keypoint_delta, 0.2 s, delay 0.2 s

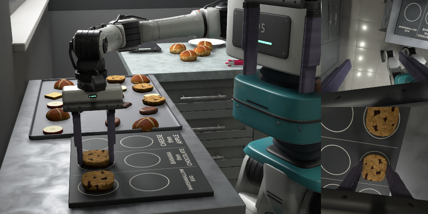R -150 437 1002, 0 100 0, -99 0 -16, 59. L 195 193 779, 0 100 0, -48 0 88, 128. Base. Camera 465, 0 30 95, 100 0 0

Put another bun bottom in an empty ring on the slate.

R500500501522500502478500495 L500500500 B500500500
